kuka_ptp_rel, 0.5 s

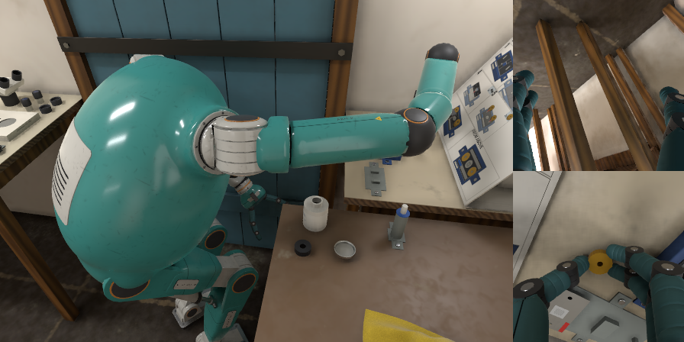R joints 111 58 -60 66 -95 98 39, 661 -251 777, 1 1 -100, -99 12 -1, 17, tips 0 -18 145, 12 16 147, -12 17 147. L joints 22 25 -42 114 17 -47 -139, 310 -29 458, 32 -62 -72, 92 2 40, 126, tips 0 75 145, 12 -74 147, -12 -74 147. Torso joints 273. Base. Camera -152 -727 1353, 39 67 -63, 84 -53 -5

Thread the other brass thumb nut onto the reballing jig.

R: PTP_REL {A1 2.08, A2 0.00, A3 -0.19, A4 -0.65, A5 0.50, A6 1.90, A7 -14.81}
R: GRIP(2.1)
